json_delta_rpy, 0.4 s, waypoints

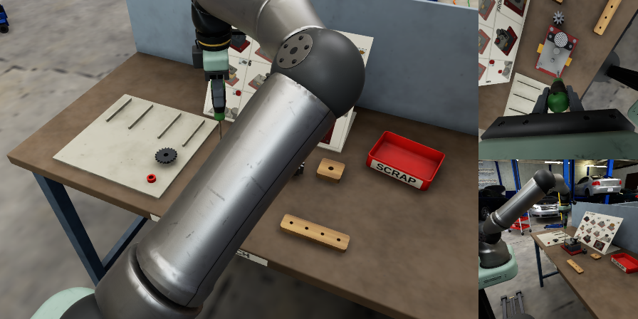R 564 128 244, 0 -1 -100, -87 -49 0, 33. Camera -47 -217 741, 64 31 -70, 43 -90 -1

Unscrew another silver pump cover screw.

{"arm": {"position": {"x": 1.2, "y": -0.1, "z": 6.1}, "rotation": {"roll": 0.2, "pitch": -0.1, "yaw": 27.5}, "grip": 0.00}}
